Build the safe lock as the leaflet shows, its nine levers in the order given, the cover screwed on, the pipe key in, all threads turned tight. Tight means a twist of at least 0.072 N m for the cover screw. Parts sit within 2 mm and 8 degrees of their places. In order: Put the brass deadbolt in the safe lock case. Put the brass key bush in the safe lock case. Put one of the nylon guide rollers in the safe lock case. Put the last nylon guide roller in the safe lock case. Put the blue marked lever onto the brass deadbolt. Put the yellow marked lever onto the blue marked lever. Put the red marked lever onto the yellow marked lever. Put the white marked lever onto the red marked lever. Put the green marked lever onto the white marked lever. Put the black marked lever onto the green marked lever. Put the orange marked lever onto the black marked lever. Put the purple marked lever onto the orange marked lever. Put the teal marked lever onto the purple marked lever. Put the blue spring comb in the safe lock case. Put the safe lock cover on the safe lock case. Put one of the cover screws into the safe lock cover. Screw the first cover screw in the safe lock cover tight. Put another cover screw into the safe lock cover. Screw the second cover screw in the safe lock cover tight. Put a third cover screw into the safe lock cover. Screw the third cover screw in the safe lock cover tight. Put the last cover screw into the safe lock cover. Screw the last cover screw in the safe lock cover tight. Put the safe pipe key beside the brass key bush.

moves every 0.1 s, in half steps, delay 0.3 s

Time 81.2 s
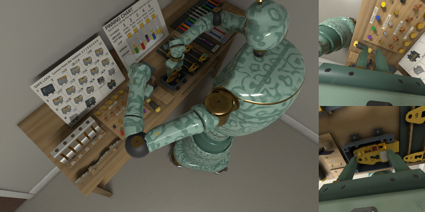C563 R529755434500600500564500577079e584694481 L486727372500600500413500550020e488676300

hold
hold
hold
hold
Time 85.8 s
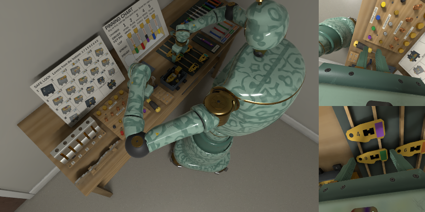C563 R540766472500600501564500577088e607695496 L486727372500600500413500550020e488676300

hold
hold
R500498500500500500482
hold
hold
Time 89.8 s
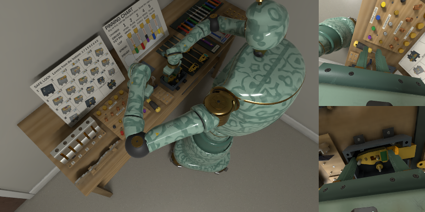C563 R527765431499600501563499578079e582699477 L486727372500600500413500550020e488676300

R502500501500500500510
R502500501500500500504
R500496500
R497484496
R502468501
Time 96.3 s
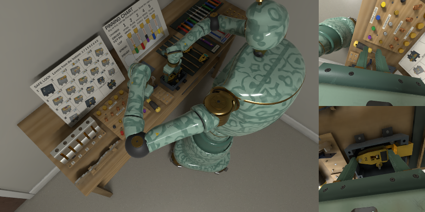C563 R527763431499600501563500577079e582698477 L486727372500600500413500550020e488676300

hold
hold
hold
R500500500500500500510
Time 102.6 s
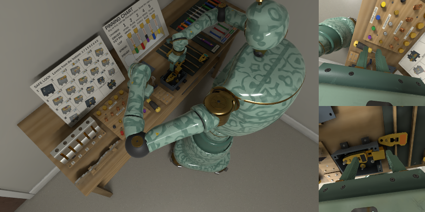C563 R534754445500600500564500577070e592692488 L486727372500600500413500550020e488676300

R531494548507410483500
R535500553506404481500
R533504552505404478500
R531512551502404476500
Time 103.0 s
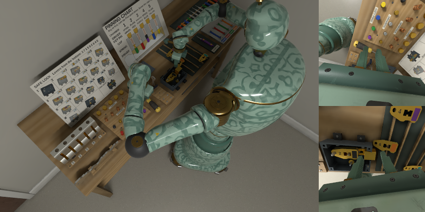C563 R537752451505600506527493596044e592686490 L486727372500600500413500550020e488676300

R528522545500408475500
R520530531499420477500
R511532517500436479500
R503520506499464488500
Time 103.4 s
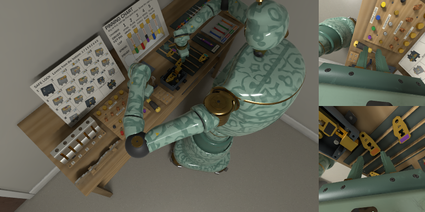C563 R544754462514598515457492590044e593676492 L486727372500600500413500550020e488676300

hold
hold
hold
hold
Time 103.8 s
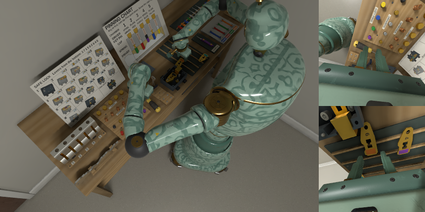C563 R546760465518596521426499567044e590675490 L486727372500600500413500550020e488676300

R501510498
R503520499
R503522499
R500518500
R500514500
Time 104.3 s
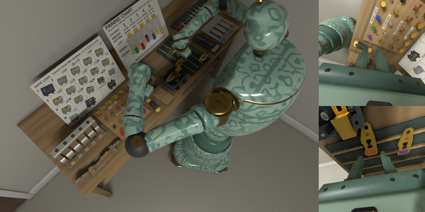C563 R546760465518596521426499567044e590676490 L486727372500600500413500550020e488676300

R500508500
hold
hold
hold
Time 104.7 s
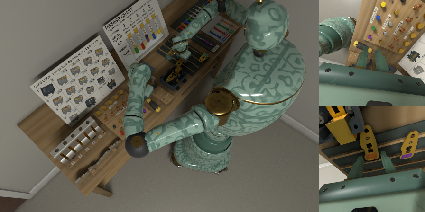C563 R546765465518596521426499567044e589678489 L486727372500600500413500550020e488676300

R503500499498500499482
hold
hold
hold
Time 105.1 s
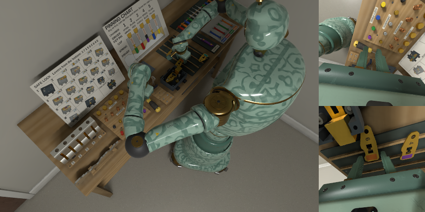C563 R546765465518596521426499567039e589679489 L486727372500600500413500550020e488676300

R500490500
R500472500
R499452497499500502500
R496436491498500504500
R485444469493500505500
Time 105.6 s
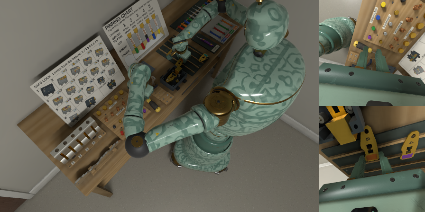C563 R546764465519596520426500567035e590678490 L486727372500600500413500550020e488676300

R470468434485498510500
R459490412483496514500e477524483
R457498408482496516500
R461502417482496516500
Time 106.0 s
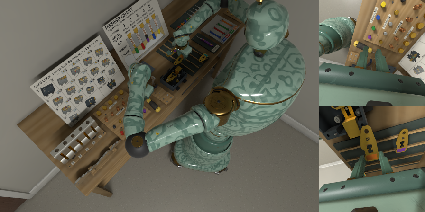C563 R544753461515597517426500567035e591672491 L486727372500600500413500550020e488676300

R467508430484498512500
R475518445488498509500
R484526466491498509500
R492522485493498508500
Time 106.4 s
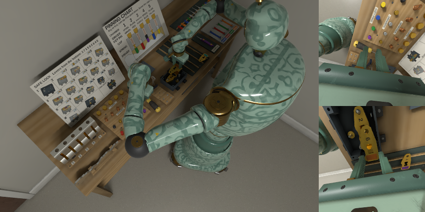C563 R535752443505600505424500565035e585677486 L486727372500600500413500550020e488676300

R498512495
hold
hold
hold
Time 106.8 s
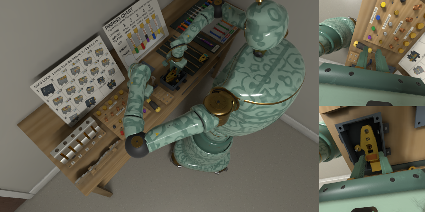C563 R532757436500600499423500564035e583682484 L486727372500600500413500550020e488676300

R502506501498500499500
R502510501
R502510501498500499500
R500506500
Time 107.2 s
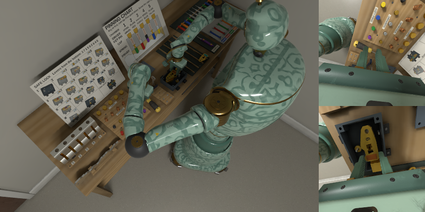C563 R532757436499600499423500564035e583683484 L486727372500600500413500550020e488676300

hold
R500502500
hold
R501502498
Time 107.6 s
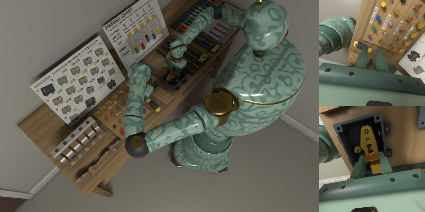C563 R532759436500600498423501564035e584684484 L486727372500600500413500550020e488676300

hold
hold
R502500501
hold
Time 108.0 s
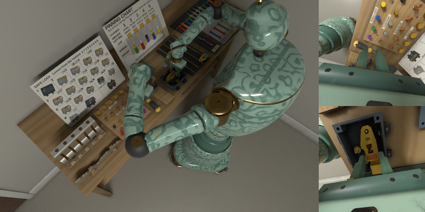C563 R532760436500600498423501564035e584684484 L486727372500600500413500550020e488676300

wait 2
R500500500
R500504500
R501514498
R503518499
R503514499
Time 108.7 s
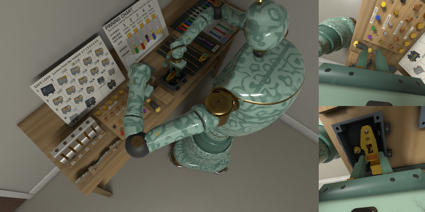C563 R532760436500600498423501564035e584685484 L486727372500600500413500550020e488676300

hold
hold
R500500500500500500510
R500500500500500500504
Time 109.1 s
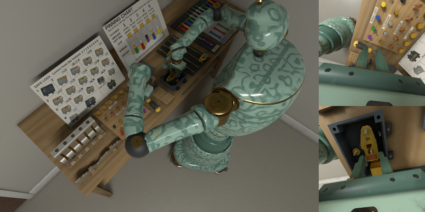C563 R532763436500600498423501564035e584687483 L486727372500600500413500550020e488676300

hold
hold
R502496501
R502482501
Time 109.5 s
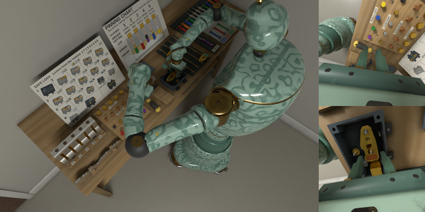C563 R532763436500600498423501564039e584687483 L486727372500600500413500550020e488676300

R501468503500496500500
R498466520500476500500
R498472538500458500500
R498482529500468500500
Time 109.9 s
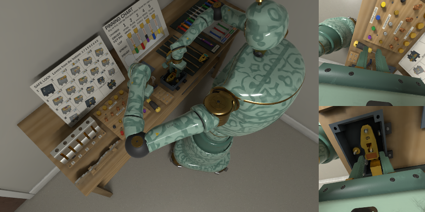C563 R532761437500600498423501564039e584686484 L486727372500600500413500550020e488676300

hold
hold
R500500500
R501500507500494500540
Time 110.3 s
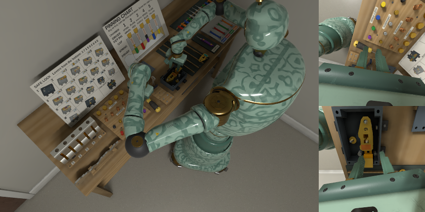C563 R532756442500600498411501546039e586680486 L486727372500600500413500550020e488676300

R499500540500464500540
R495500577499430502540
R493498596499412502513
R495500602501406503500
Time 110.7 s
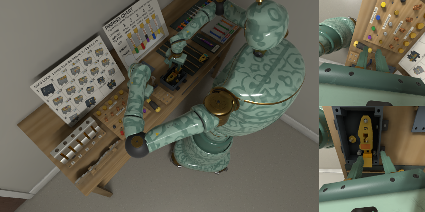C563 R532756443500600498409501541060e586680486 L486727372500600500413500550020e488676300

R494498599501408503500
R493500592502416501500
R494504579502426501500
R497510564500438500500
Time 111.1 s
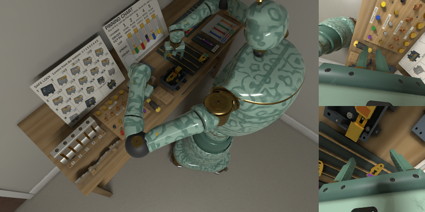C563 R530756464500600498402499479088e591675491 L486727372500600500413500550020e488676300

R497518544500450500500
R500526525502460501500
R501520510502476501500
hold
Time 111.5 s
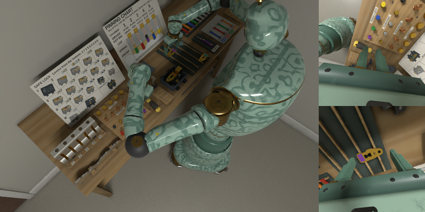C563 R529758479500600498425499434088e594674493 L486727372500600500413500550020e488676300

hold
hold
hold
hold
R501496498
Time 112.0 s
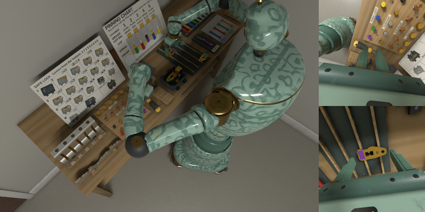C563 R529761482500600499436499423088e594676493 L486727372500600500413500550020e488676300

hold
hold
R500500500
hold
R501502498
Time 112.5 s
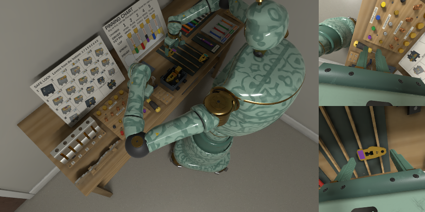C563 R529761481500600499435499424088e594675493 L486727372500600500413500550020e488676300

R501510498
R501520498
R500522500
R500520500
R500512500
R502506501
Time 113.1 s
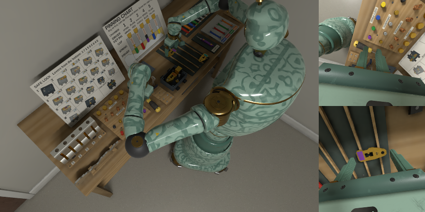C563 R529763481500600499436499424088e593677492 L486727372500600500413500550020e488676300

R502502501
hold
hold
R501500498500500500482
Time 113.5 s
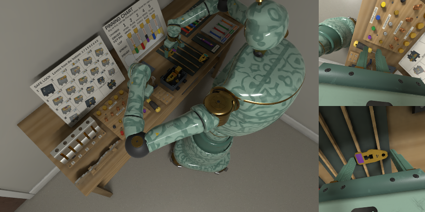C563 R529766481500600499436499424088e593679492 L486727372500600500413500550020e488676300

hold
hold
hold
R500496500
